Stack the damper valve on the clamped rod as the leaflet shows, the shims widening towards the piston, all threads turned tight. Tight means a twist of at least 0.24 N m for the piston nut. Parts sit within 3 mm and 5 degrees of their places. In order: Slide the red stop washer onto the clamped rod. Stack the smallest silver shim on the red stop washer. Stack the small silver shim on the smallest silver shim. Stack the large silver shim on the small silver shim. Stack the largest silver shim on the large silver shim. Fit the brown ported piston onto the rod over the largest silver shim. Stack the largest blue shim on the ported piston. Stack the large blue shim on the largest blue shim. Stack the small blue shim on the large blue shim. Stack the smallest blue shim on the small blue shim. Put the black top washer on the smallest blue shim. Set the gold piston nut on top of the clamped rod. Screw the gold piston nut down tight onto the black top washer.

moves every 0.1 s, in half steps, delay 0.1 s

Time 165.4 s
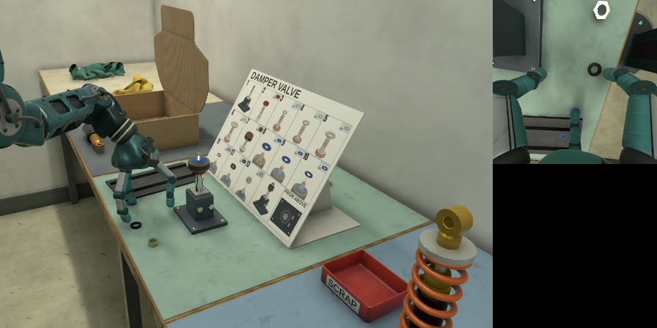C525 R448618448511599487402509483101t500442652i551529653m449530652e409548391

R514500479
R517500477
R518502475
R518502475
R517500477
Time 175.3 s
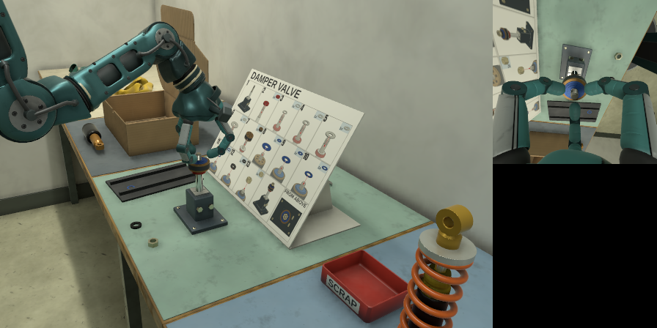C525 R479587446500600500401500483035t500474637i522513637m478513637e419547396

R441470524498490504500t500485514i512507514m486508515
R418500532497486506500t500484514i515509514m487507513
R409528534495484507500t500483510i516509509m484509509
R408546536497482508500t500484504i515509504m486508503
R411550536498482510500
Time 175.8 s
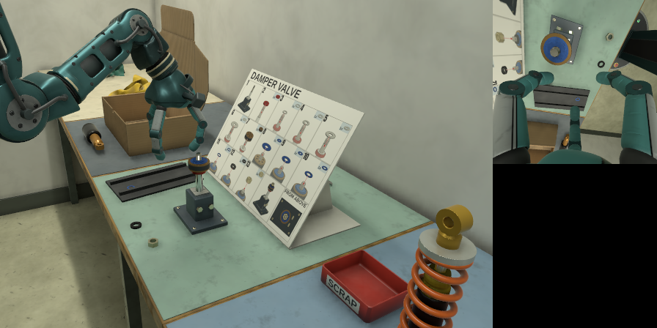C525 R462586453496600498404496472082t500451652i543525652m458524652e415548396

R411550536498482510500
R411550536498482510500t500497500
R409550534497482508500
R409550534497482508500t500499500
R415548535498484507500
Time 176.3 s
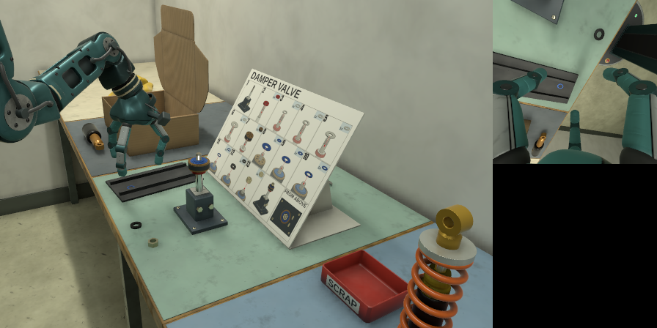C525 R438599462489599493410488457100t500442653i551529653m450529652e411548395

R422544533498486507500
R438542524500490506500
R455540516501494504500
R477536508
R491528505
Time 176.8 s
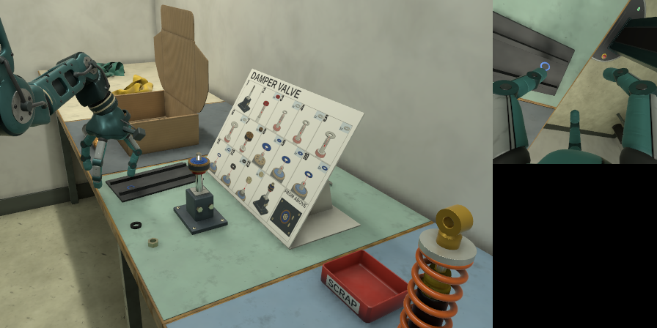C525 R421610469486599491416483449100t500442653i551529653m450529652e409547399

R499516501
hold
R501500499
hold
hold
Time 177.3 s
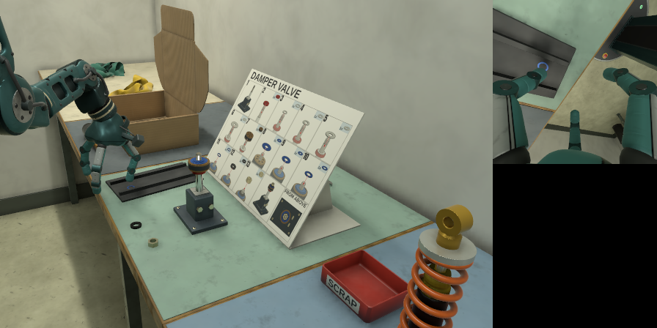C525 R421613469486599491416483449100t500442653i551529653m450529652e409547400

hold
R499508499499498501500
R499516499
R499518499
R500514500
R500510500
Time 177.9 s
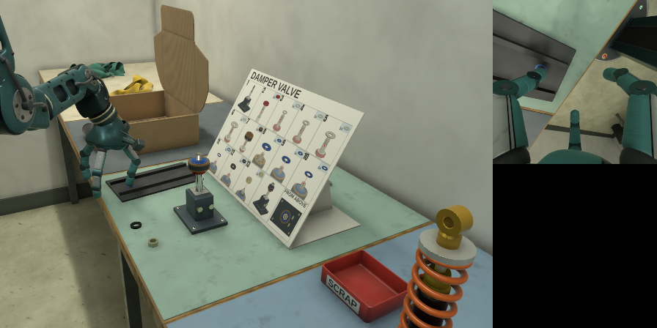C525 R421616469485598491416482449100t500442653i551529653m450529652e409547400

R500506500
R497502500
R494500497
R492500497
R489500497
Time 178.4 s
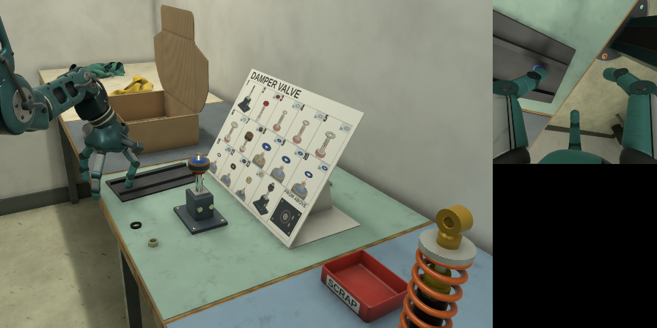C525 R420617468485598491416483449100t500442653i551529653m450529652e409547400

R486500497
R482500495
R479500492
R476500489
R478500488
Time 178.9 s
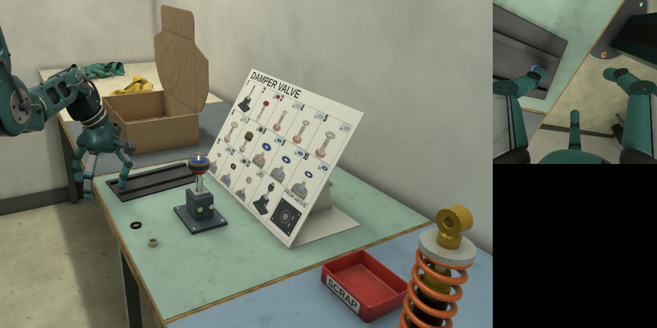C525 R415617467485598491416483449100t500442653i551529653m450529652e408548398

R483500491
R490500495
hold
hold
hold
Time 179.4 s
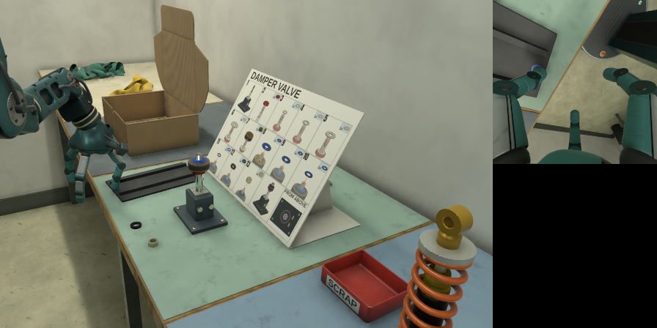C525 R412617466485598491416483449100t500442653i551529653m450529652e408548396

R497500497
R493500495
R492500494
R492500494
hold
hold
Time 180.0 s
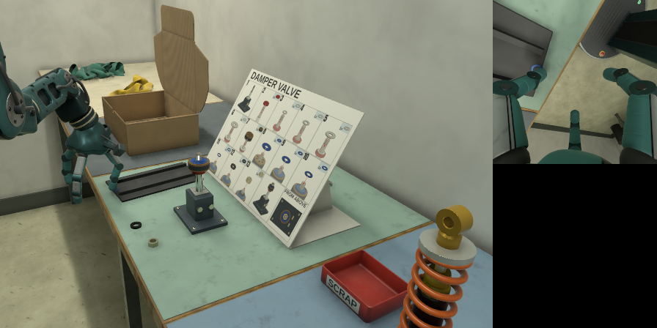C525 R411617465485598491416483449100t500442653i551529653m450529652e407548396

hold
R503496503t500501500i499499500m502499500
R506488503t500507500i494497500m507496500
R507472505t500512500i490494500m511494500
R512462508503500497500i490494500m511494499
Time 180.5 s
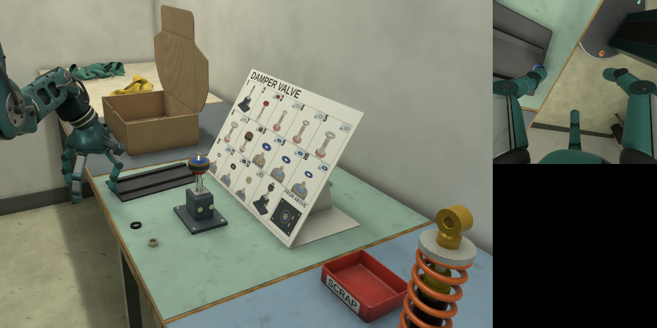C525 R411616465485598491416483449096t500443653i549529653m452528652e407548396

R535478520508496488500t500510497i490494496m510494494
R555504531512494481500t500511491i490494490m510494489
R554526532512494481500t500511487i490494487m511494486
R540536526511496485500t500512487i490494488m510494490
R522534515t500510491i490494492m509495494
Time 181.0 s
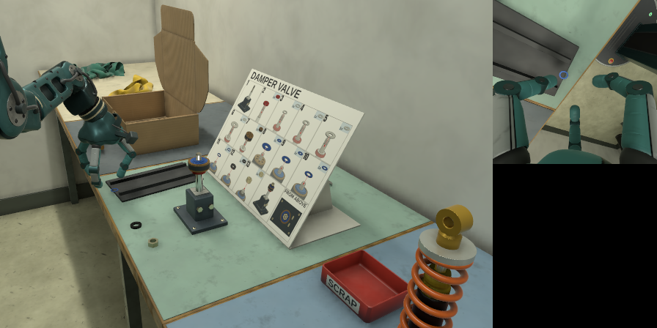C525 R421614470496600497417495445057t500462645i532519644m469518642e408548397

R510528505502498496500t500507496i491495496m509495498
R503516500t500504499i492495499m505497499
Rt500503500m505497500
Rt500505500i495497500m504498500
Rt500507500
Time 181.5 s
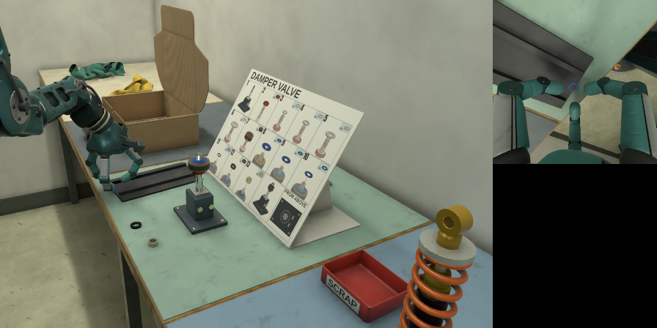C525 R424620472500600499417499444032t500473637i520512637m480512637e408548398

Rt500504498i496497497m504498497
Rt500511494i486492490m514492490
Rt500499500i499499500m501499500
Rt500506498i493496496m508496496
Rt500497503i508504505m493504505
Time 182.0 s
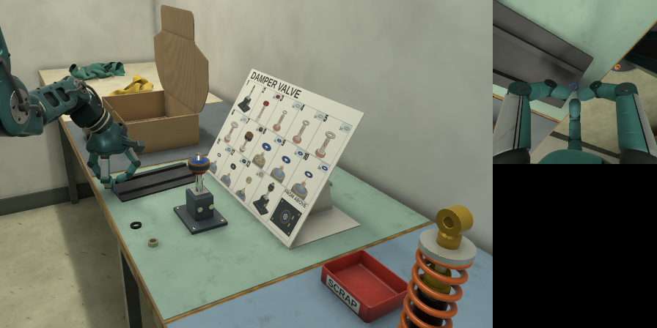C525 R424620472500600499417500444009t500483633i510506631m490506631e408548398

Rt500499502
Rm493504504
hold
hold
R499512501t500498500i502501500m498501500
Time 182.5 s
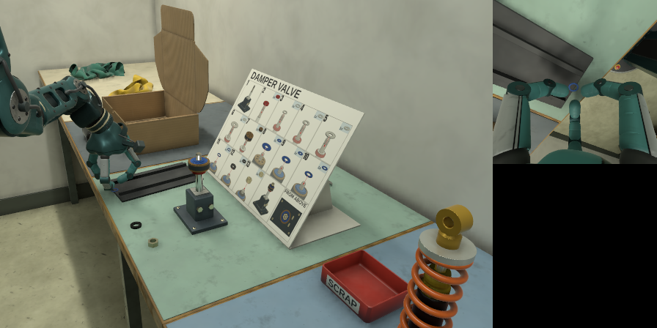C525 R424620472500600499417499444022t500481636i517510636m484510636e408548398

R499522501503498500500
R500524500
R500516500
R500508500
hold
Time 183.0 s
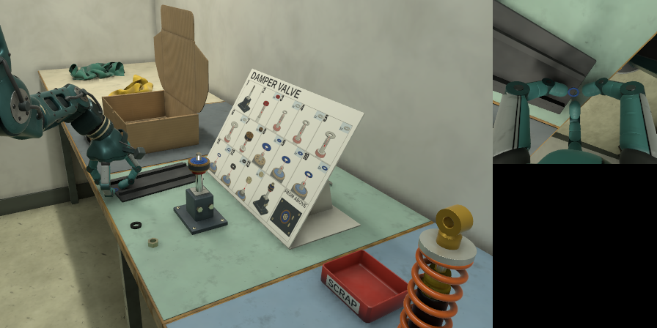C525 R424624472500600501418500443026t500479636i519511636m482511636e408548399

hold
Rt500503500i498499500m502499500
Rt500505500i496498500m504498500
hold
Rt500504500i496498500m504498500
Rt500503500i496498500m504498500
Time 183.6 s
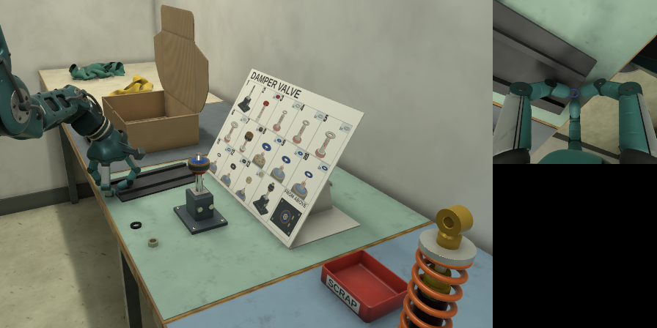C525 R424624472500600501418500443019t500483636i516509636m484509636e408548399

Rt500503500i496498500m504498500
Rt500504500i496498500m504498500
Rt500504500i496498500m504498500
Rt500500499i498499498m502499498
Rt500502497i495497496m505497496
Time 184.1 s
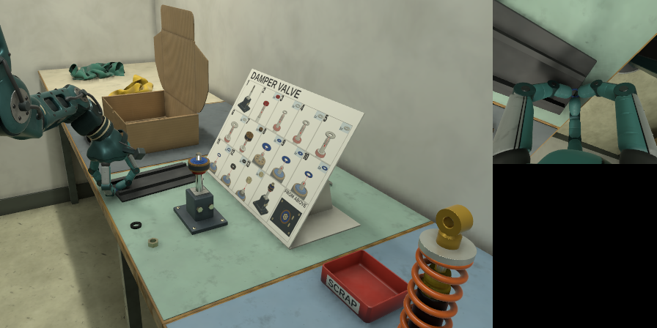C525 R424624472500600501418500443012t500486637i513507637m488507637e408548399

hold
Ri496498497
hold
hold
R501494501
R501484501
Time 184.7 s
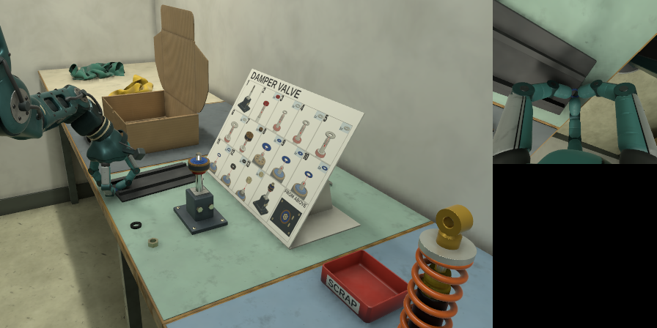C525 R424624472500600501418500443012t500485636i512507636m488507637e408548399

R504472499
R510464493500502500500
R532452484500508500500
R553442475500512500500
R572436466500516500500
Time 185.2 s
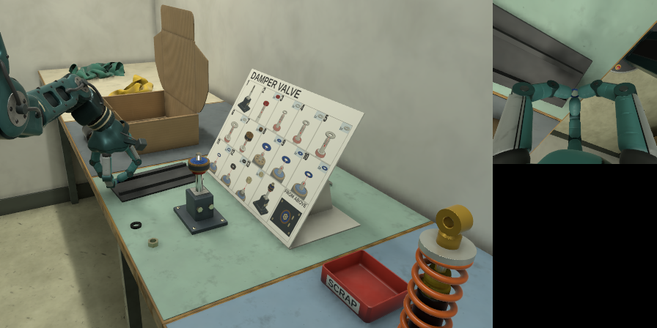C525 R427616471500600501417500445012t500485636i512507636m488507637e409548396

R581434461499518499500
R585434460497520500500
R587434458499522501500
R587432461500524500500
R585432460499524499500
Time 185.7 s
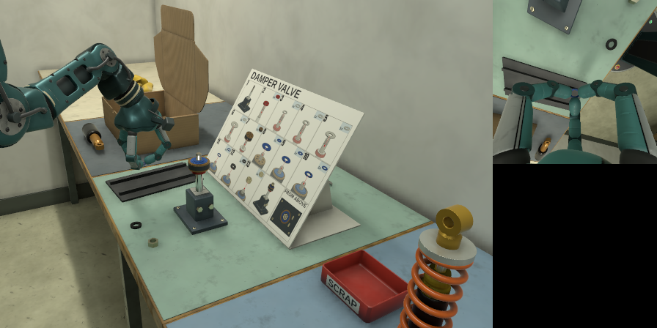C525 R447599461499600501409499460012t500485636i512507636m488507637e410548392

R585434460499522499500
R585438460499520499500
R582448462499518499500
R577464465499514499500
R561490471499510499500
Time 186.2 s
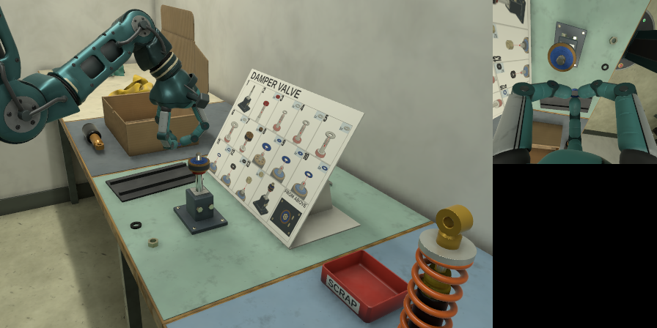C525 R469583451500600501402500478012t500485636i512507636m488507637e416548396

R543512479499506499500
R523522490
R509520498
R500512500500500500500
hold
